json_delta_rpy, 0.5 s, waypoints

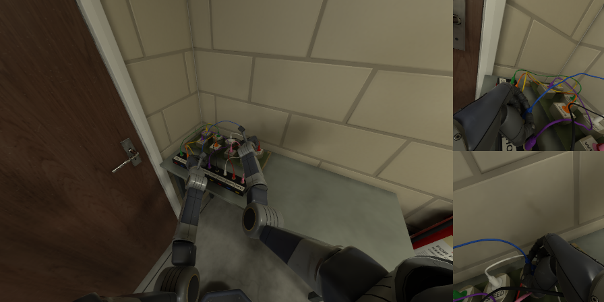R 812 -168 83, 75 33 -58, 43 -90 4, 1, tips 18 34 106, 19 57 108, 6 44 64, -10 42 58, -22 41 53. L 701 72 64, 73 -46 -51, -57 -82 -7, 1, tips 18 -34 106, 19 -57 108, 7 -44 65, -10 -42 58, -22 -41 52. Base. Camera 118 -7 625, 75 -6 -66, -8 -100 0

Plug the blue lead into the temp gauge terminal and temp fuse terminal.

{"right": {"position": {"x": 0.2, "y": -0.3, "z": -0.6}, "grip": 0.00, "thumb": {"thumb_x": 0.0, "thumb_y": 4.7, "thumb_z": -2.2}, "index": {"index_x": 0.7, "index_y": -4.4, "index_z": -2.3}, "middle": {"middle_x": 0.0, "middle_y": 0.1, "middle_z": 0.0}, "ring": {"ring_x": -0.2, "ring_y": 0.3, "ring_z": -0.3}, "little": {"little_x": 0.5, "little_y": -0.1, "little_z": 0.0}}, "left": {"position": {"x": -1.6, "y": 1.1, "z": -5.4}, "grip": 0.00, "thumb": {"thumb_x": 0.4, "thumb_y": -3.1, "thumb_z": -1.3}, "index": {"index_x": 0.5, "index_y": 3.4, "index_z": -1.6}, "middle": {"middle_x": 0.0, "middle_y": -0.1, "middle_z": 0.0}, "ring": {"ring_x": -0.1, "ring_y": -0.1, "ring_z": -0.1}, "little": {"little_x": 0.6, "little_y": 0.8, "little_z": 0.5}}, "base": {"forward": 0.0, "left": -0.1, "turn_left": 0.0}}
